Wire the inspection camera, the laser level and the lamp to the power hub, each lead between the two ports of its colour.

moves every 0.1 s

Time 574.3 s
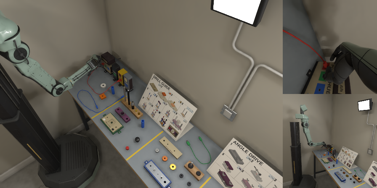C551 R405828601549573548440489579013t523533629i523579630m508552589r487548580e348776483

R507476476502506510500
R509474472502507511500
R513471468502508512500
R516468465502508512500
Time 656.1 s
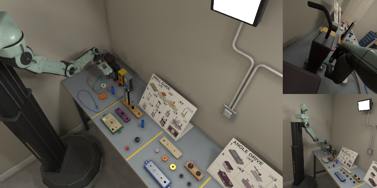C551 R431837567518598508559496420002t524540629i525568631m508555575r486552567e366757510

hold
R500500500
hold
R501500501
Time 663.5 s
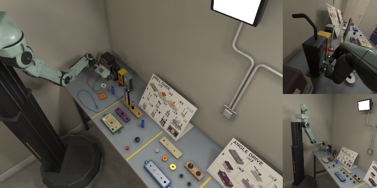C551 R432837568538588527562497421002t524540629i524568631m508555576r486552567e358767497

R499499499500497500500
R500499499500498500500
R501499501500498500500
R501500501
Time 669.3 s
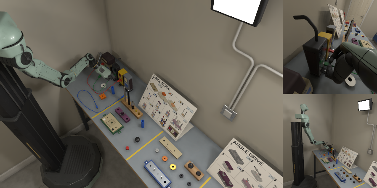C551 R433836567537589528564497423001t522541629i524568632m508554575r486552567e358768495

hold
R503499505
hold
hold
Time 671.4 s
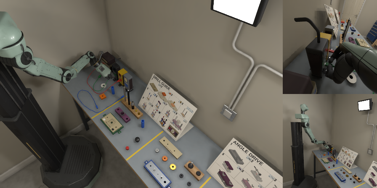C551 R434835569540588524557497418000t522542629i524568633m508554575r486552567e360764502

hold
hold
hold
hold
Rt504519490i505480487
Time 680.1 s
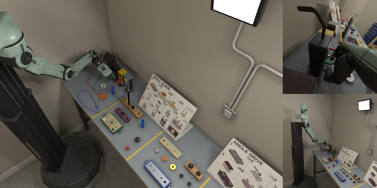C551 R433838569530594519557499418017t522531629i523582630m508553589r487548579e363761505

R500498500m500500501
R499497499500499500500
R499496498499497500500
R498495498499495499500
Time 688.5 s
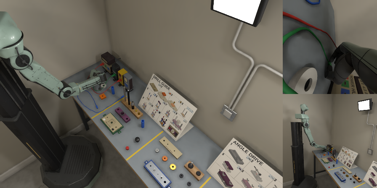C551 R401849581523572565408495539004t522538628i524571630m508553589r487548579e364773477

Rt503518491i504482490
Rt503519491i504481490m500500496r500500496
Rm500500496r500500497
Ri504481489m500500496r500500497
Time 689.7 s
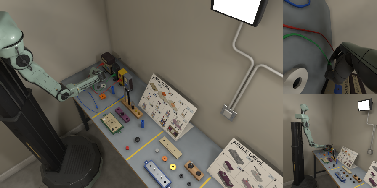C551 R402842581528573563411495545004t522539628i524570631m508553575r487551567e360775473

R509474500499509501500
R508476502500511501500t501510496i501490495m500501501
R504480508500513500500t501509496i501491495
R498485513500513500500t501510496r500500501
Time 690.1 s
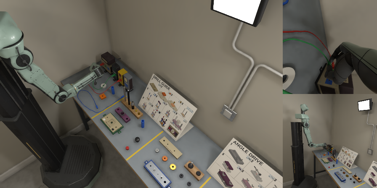C551 R406831582537574556420494560005t522539628i524570631m508554575r486552566e356777469

R495488517500513500500t501509496
R494490519500511500500t501511495i502489494
R496491518501509500500t502513494i503488493
R500494514501507499500t502515493i503486492
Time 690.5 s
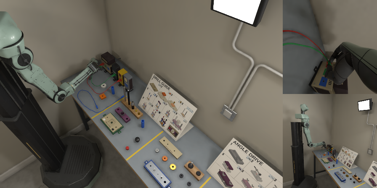C551 R404827589546574549431494573004t522539628i525570631m508555576r486552567e354777471

R503498509500504499500t502517492i503484491
R504500506500502500500t501513494i501487493m500500499r500500499
R503501503t501508496i500491495
R501501501
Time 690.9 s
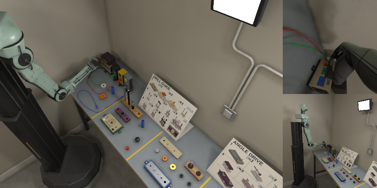C551 R406826592548574547435495575004t522539628i524570631m508555575r486552567e355776473

hold
Rm500500501r500500501
R500500500
hold
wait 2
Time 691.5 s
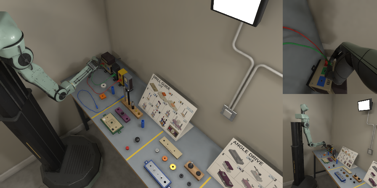C551 R406827592548574547434495575005t522538628i524570631m508555576r486552567e355776473

R502506501500501500500
R503512502
R503514502
R503513503
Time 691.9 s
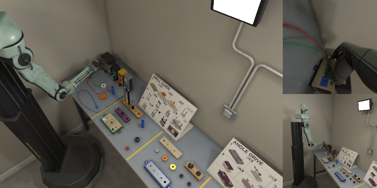C551 R407831593549574547435495576005t522538628i524570631m508555576r486552567e356776474

R504511503499500499500
R504509502
R503505503
R504501503
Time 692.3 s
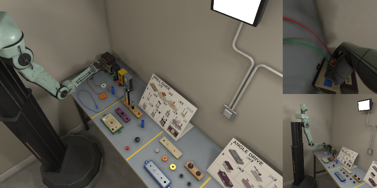C551 R409835594549574546435496576005t522538628i524570631m508555576r486552567e357775476

R504500503
R503500502
R502500502
R502500502
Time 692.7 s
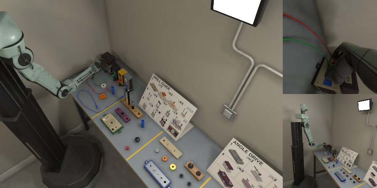C551 R410835596549574546435496576005t522538628i524570631m508555576r486552567e358774478

R502499502
R502499501
R502500501
R502500502
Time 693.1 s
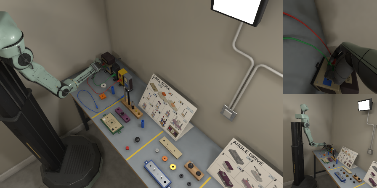C551 R411835596549574546435496576005t522538628i524570630m508555576r486552567e359774479

Rt501511495i502490495
Rt501513494i502488494
R502500501t502515493i503486493
Rt501517492i503484491
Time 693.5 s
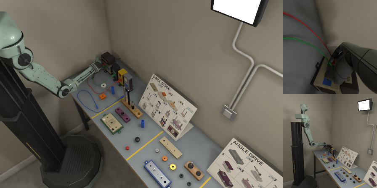C551 R411835596549574546435496576005t523538628i524570630m508555576r486552567e359774479

Rt502520490i504482489
R502500502
R503500503t502521490i504481489
R505500504499501499500
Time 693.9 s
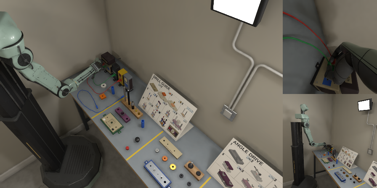C551 R411835596549574546435496576005t523538628i524570630m508555576r486552567e359774479

R506500505
R508501507498501498500
R510501508
R510501508
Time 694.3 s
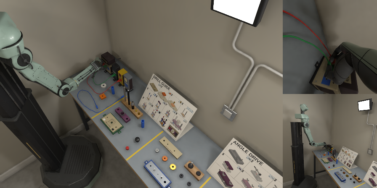C551 R412834597550574544435498576005t523538628i525570630m508555576r486552567e360773481

R510502507
hold
R507501505
hold
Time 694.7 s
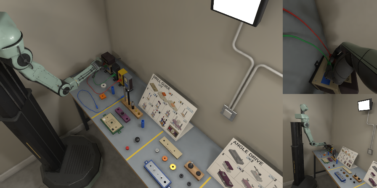C551 R412834598550574544435499576005t523538628i525570630m508555576r486552567e361773482

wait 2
R505501503
R503501501
R501501500
R499502499
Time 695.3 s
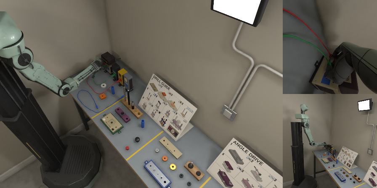C551 R412834598551574544436499576004t523539629i525570631m508555576r486552567e360773481

hold
hold
R500501499t502516492i503485491
R499500499t501505498i501494498
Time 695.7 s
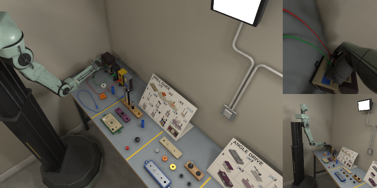C551 R412834597551574544436498577004t523539629i525570631m508555576r486552567e360773480

R499499499t500499500i499500500
R499498499i499501500
R500496498500501501500t500499500
R499493496500503502500t500499499i500501499
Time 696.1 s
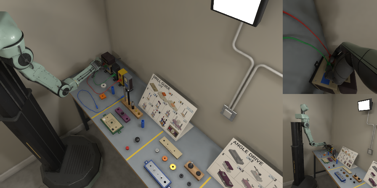C551 R412833597551575543437498577006t522537629i524572631m508555576r486552567e359774480

R498491492501506503500t500497500i500503500
R496490488502508505500t500495500i499507500m500499504r500498503
R496489481502511506500t500497500m500498508r500497507
R497490475503514506500t500499500m500498509r500497508
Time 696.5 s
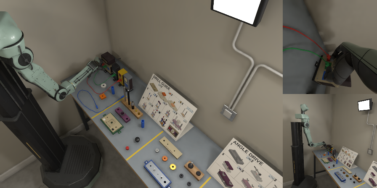C551 R410829590550578538449491585013t522533629i523578631m508553582r487550573e355776473

R497492469504516507500i500501499m500499508r500498507
R498493463505519508500m500500505r500499505
R499495458505521508500m500500503
R499497455505523508500m500500502r500500502
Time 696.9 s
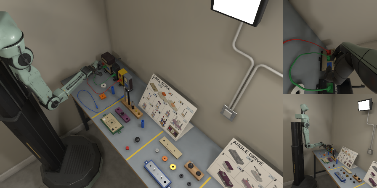C551 R409826572550581529478480595012t522534629i523579630m508552588r487548579e345779458

R500500456504523507500
R501502458503522506500
R502503459501522506500
R502504460500522506500
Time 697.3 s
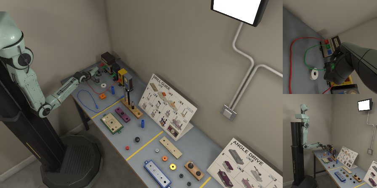C551 R409827553549586516513475596012t522534629i523579630m508552589r487548580e336779443

R502505461499521505500
R502506461498521504500
R502507459496523504500
R502508457495524504500
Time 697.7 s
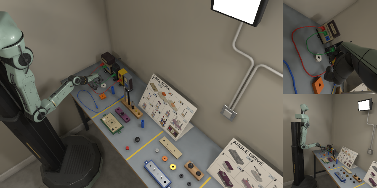C551 R410830535544590498545480587012t522534629i523579630m508552589r487548580e331778434

R502509453493526503500
R503510451491528502500
R503511450489528501500
R502512452488527500500
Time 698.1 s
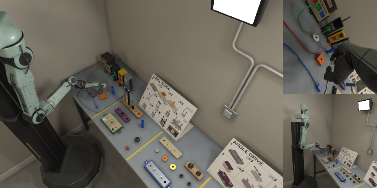C551 R410834512534589471577491563012t522534629i523579630m508552589r487548580e330777430

R501512457488525498500
R500512463488522497500
R499512471489518497500
R499511479491514497500
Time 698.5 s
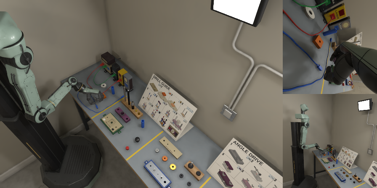C551 R409839496526582449592495538012t522534629i523579630m508552589r487548580e332777432

R499510488493510498500
R499509494495506498500
R499506498498503499500
R499503500
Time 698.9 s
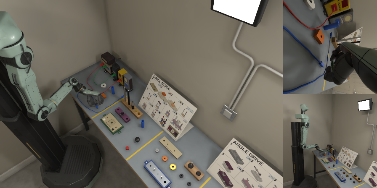C551 R409842493523579443595494531012t522534629i523579630m508552589r487548580e334778436

hold
hold
hold
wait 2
R497502504496498499500
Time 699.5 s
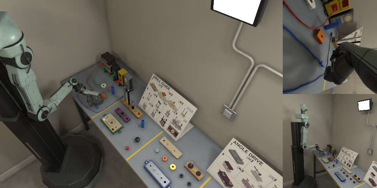C551 R409842493523578443595495531012t522534629i523579630m508552589r487548580e334778436

R494505508492497497500
R494510508493497497500
R496514505495498499500
R498514502
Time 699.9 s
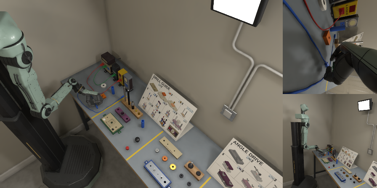C551 R407847496528572436593495535012t522534629i523579630m508552589r487548580e337779440

R500511500
R500507500
R500504500
R500503500
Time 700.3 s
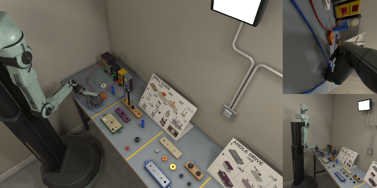C551 R407849496528572436593495535012t521534628i523579630m508552589r487548580e338779441

Rt501500500
hold
Rt502500501
hold
Rt503500501
Rt502501501i500499501
Rt502504501i501496501
Ri501495500
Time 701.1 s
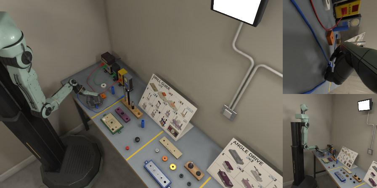C551 R407849496528572436593495535011t521535629i523578631m508552589r487548580e338779441

Rt501504500i500494500
Ri501494500
Ri501495500
Rt501502500i501494500
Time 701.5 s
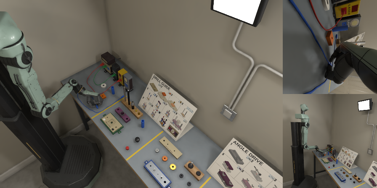C551 R407849496528572437593495535005t522539629i524573631m508552589r487548580e338779441

Rt501502500
Rt501503500i501494500
Rt500504500i501494500
Rt500501500i500497499
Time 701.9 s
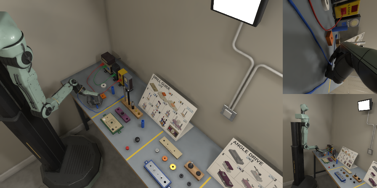C551 R407849496528572437593495535001t522541629i524570632m508552589r487548580e338779442

Rt501506497i502493496m500500499r500500499
R498504498499500500500t502513492i503486491m500500496r500500496
Rt503518489i504481488
Rt502517491m500500496r500500496
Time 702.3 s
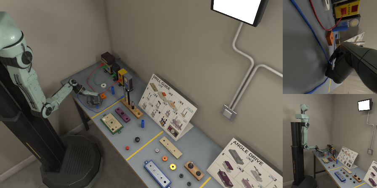C551 R407849496528572436593494535000t523543628i524569630m508552586r487548576e338779442

Rt502518491i504480489m500500496r500500497
Rm500500496r500500497
R499503498i504480488m500500496r500501497
hold
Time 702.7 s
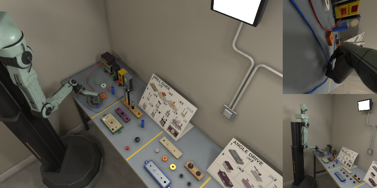C551 R407849496528572436593494535000t522543628i524569631m508552581r487549572e338779442

R499503498m500500496r500501497
R499500498500499501500
R499496498500498502500m500501497r500501497
R500490500501497502500
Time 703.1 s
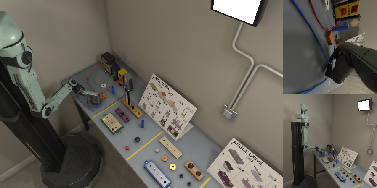C551 R407848496528572437593496537000t522543628i525569631m508553577r487550569e337779440

R500485503503495502500t502514492i503484490m500501498r500501498
R499484504504493502500t502510495i502488493m500501498r500501498
R499484506504492502500t501507496i502490494r500502499
R500484510505490503500t501509495i502488493
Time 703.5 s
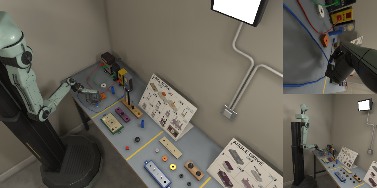C551 R406842498532576444589496545000t522543628i525568631m508554575r487551567e335778434

R501485513506489503500t501511494i502487492m500500501
R500486516506487502500t502514493i503485491
R500487520507485501500t503516492i504484490
R500487522507484500500t503518491i504482488
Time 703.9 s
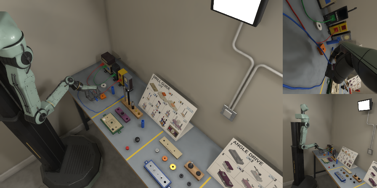C551 R407836506539582458579494562000t522542628i526568631m508554575r487552567e332777429

R500488523507483500500t503519490i503481488
R500491525507483500500
R501493527506483500500
R502493528506482499500
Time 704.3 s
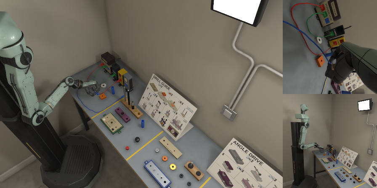C551 R407831518547585477560488579000t522542628i524568631m508554576r487552567e330776427

R501493529506482499500
R501495530505482499500
R501496531505482498500
R501496532504482498500
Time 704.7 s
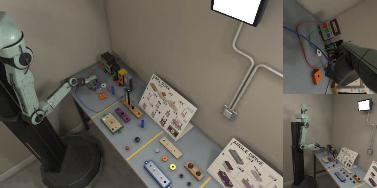C551 R408829532553585497537481591000t522542628i524568631m508554576r487552567e329777430

R502497532503481498500
R502497532503482498500
R502497532503482499500
R501498532502482499500
